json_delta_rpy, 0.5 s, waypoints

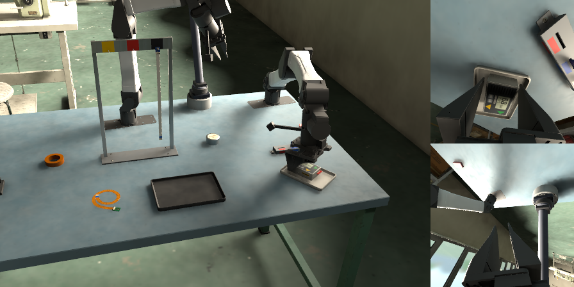R 159 27 265, -31 55 -77, -37 -82 -44, 23. L 521 149 22, 10 2 -100, -50 86 -3, 69. Camera 1526 -534 814, -79 32 -52, 35 94 4

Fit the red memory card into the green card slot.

{"right": {"position": {"x": -0.1, "y": -0.1, "z": -0.2}}, "left": {"position": {"x": -3.0, "y": 0.8, "z": 9.3}, "rotation": {"roll": 0.0, "pitch": 0.2, "yaw": -0.1}}}
